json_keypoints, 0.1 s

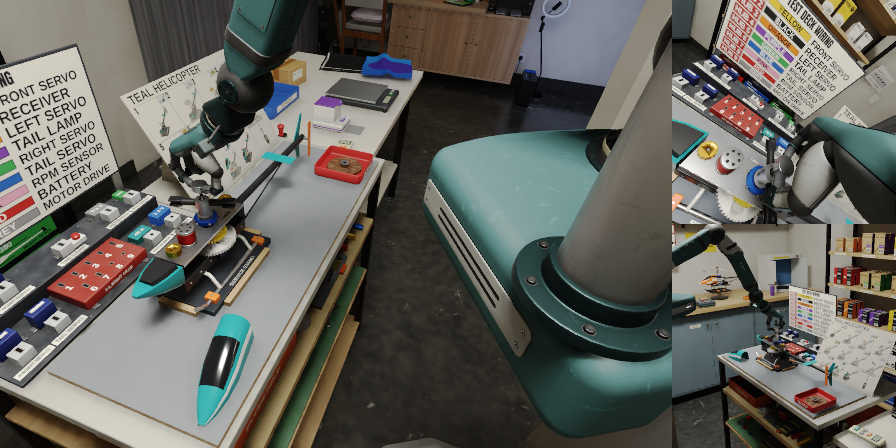R 425 469 198, 0 0 -100, 63 77 0, 13, tips 18 27 107, 17 65 108, 6 45 63. Base. Camera -188 359 604, 76 -17 -63, -18 -98 5
{"arm": {"points": [425.1, 469.3, 318.4, 414.7, 456.7, 198.5, 435.3, 481.8, 198.4], "thumb": [17.6, 27.1, 106.8], "index": [17.5, 64.7, 108.0], "middle": [6.3, 44.6, 62.8]}, "base": [0.0, 0.0, 0.000]}

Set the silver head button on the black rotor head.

{"arm": {"points": [424.9, 468.0, 311.2, 418.2, 460.4, 191.3, 430.9, 475.9, 191.2], "thumb": [17.1, 32.1, 104.2], "index": [18.6, 57.2, 104.6], "middle": [6.4, 44.6, 62.8]}, "base": [-0.1, 0.0, 0.001]}
